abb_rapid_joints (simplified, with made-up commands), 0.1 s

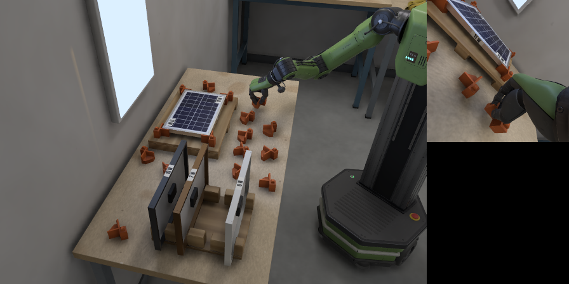R joints 12 38 107 -107 47, 448 -451 58, -21 -15 -97, 56 -83 1, 2, tips 15 36 124, 23 54 125, 4 51 125, -10 40 61. Torso joints 642. Base. Camera 1465 498 972, -48 -60 -64, -78 63 0
MoveAbsJ [11.8,38.0,107.4,-106.8,47.0], v10, fine, tool0;
g_MoveTo 1.9;
Set_thumb [14.8,35.5,124.4];
Set_index [23.2,53.8,125.1];
Set_middle [4.2,51.1,125.1];
Set_ring [-9.9,40.3,61.5];
Set_torso [641.8];
Set_base [0.0,0.0,0.0];

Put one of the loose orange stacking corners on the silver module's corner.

MoveAbsJ [19.4,39.0,103.1,-108.6,42.0], v400, fine, tool0;
g_MoveTo 0.0;
Set_thumb [15.9,55.6,117.3];
Set_index [21.0,44.9,121.1];
Set_middle [4.9,40.4,119.2];
Set_ring [-9.9,40.3,58.4];
